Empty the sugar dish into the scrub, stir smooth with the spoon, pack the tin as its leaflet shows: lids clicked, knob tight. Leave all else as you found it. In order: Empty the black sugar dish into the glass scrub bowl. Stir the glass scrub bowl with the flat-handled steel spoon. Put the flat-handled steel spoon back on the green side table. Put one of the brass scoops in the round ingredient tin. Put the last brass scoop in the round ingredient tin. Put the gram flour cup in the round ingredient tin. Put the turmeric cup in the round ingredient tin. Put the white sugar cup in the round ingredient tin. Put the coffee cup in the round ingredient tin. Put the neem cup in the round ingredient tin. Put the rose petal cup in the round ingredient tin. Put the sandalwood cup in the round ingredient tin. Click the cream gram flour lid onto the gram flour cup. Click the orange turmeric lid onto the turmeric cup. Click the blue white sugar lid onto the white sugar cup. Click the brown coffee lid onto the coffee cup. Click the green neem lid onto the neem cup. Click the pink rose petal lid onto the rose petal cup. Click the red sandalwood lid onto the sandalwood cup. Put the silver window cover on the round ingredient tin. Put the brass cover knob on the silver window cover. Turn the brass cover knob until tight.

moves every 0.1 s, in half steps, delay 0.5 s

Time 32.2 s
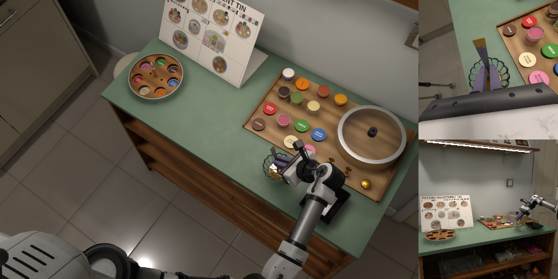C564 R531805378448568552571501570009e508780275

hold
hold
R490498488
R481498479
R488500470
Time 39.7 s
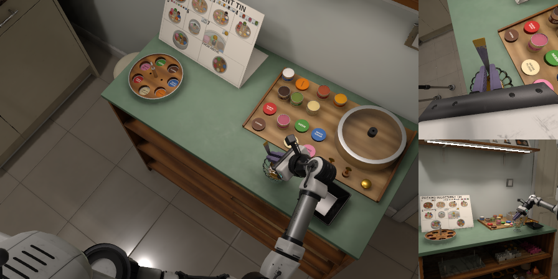C564 R525805381449568553572500570009e508781276

R526500516
R514500514
hold
hold
hold
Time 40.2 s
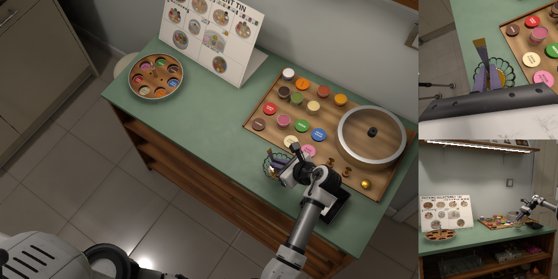C564 R529805376448568553572500570009e508781272

R496500516
R492500527
R480500525
R472500512
R468500495
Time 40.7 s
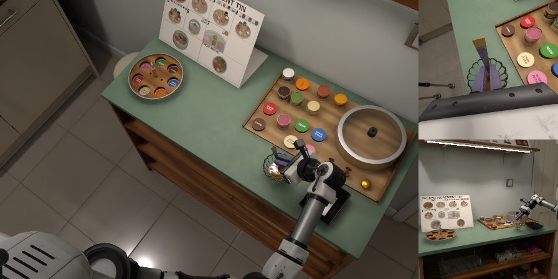C564 R532805378449568553572500570009e509779276

R472500482
R488500470
R503498468
R520498475
R528500488
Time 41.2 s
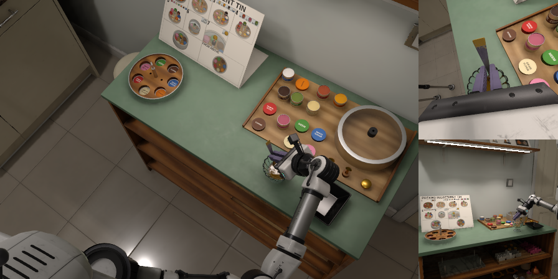C564 R527805382449568552572500570009e509780277

R532500505
R526502518
R512500528
R497500532
R482500526
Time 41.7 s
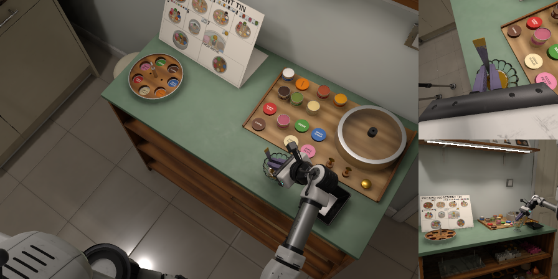C564 R527805376449568553572500570009e508781271

R472500514e496512497
R468500495e495516481
R472500482e494516473
R488500470
R503500468
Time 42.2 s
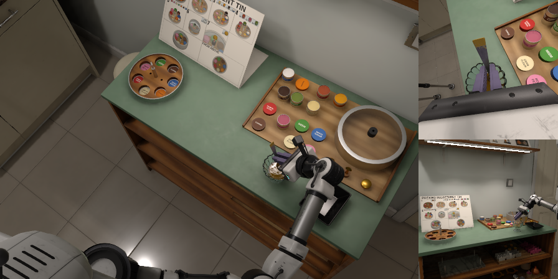C564 R530805382448568552572500570009e509779277

R520500475
R528500488
R532500505
R526500518
R512500530
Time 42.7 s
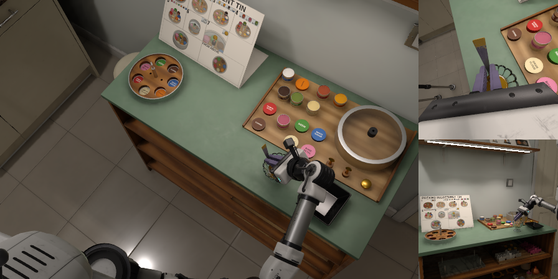C564 R525805378449568553572500570009e508782273

R497500532
R482500526
R472500514
R468498495
R473498480
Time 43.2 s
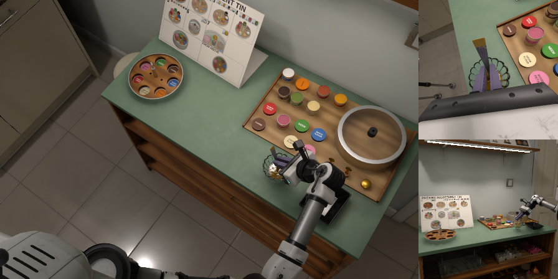C564 R531805378448568552571501570009e508780275

R488500470
R503500468
R520500475
R528500486
R532500505
